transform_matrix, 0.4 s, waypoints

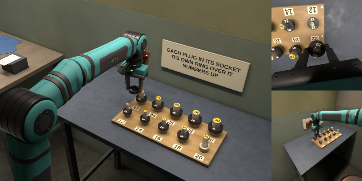R 698 10 107, 0 0 -100, -11 99 0, 48. Camera -194 -516 830, 71 41 -58, 50 -86 0
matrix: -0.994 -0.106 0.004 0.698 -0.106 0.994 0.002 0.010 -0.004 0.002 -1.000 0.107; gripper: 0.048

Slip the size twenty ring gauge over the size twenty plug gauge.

matrix: -0.966 -0.258 -0.002 0.659 -0.258 0.966 0.002 -0.154 0.001 0.003 -1.000 0.109; gripper: 0.043
